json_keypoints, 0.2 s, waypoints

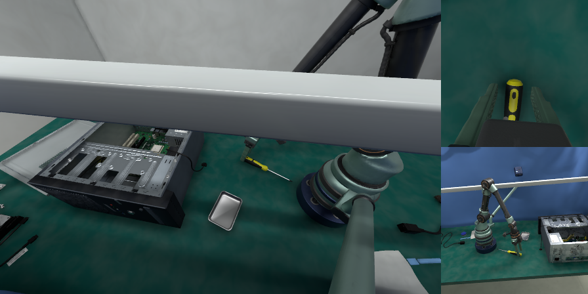R 291 99 792, 15 5 -99, 34 -94 0, 44. Camera 44 413 1256, 54 -40 -74, -60 -80 0
{"arm": {"points": [272.6, 92.4, 910.5, 280.3, 128.8, 792.0, 302.1, 68.7, 792.2]}}

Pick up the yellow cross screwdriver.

{"arm": {"points": [274.4, 92.8, 900.4, 282.0, 129.5, 781.9, 304.0, 69.4, 782.1]}}
